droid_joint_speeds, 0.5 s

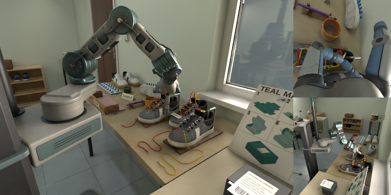R joints -28 93 44 99 -54 32 22, 575 -152 136, 58 39 -71, 57 -82 1, 0, tips 0 -9 127, 114 0 146, 0 9 127, -115 0 146. Torso joints 587. Base. Camera -229 -583 456, 77 54 -35, 58 -82 0

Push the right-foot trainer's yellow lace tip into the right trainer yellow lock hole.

[-0.42, 0.02, -0.36, -0.05, 0.81, 0.15, -0.34, 1.00, 0.000, 0.000, 0.000, -0.017, 0.000, 0.011, 0.000, 0.002, 0.002, 0.012, 0.000, 0.008, -0.008, 0.000, 0.000, 0.000]
